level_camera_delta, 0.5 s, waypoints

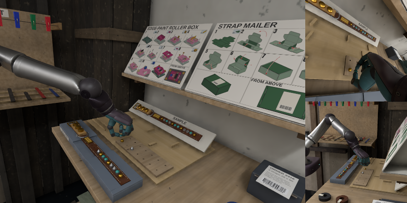R -97 359 632, 1 100 0, 94 -1 33, 2, tips 18 33 107, 18 57 108, 6 44 65, -10 41 58, -21 41 53. Base. Camera 402, 2 30 95, 100 -8 0

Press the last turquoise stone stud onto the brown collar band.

R434502428500499501498t500506497i501492495m500500500r499502498l500500500 B501500500
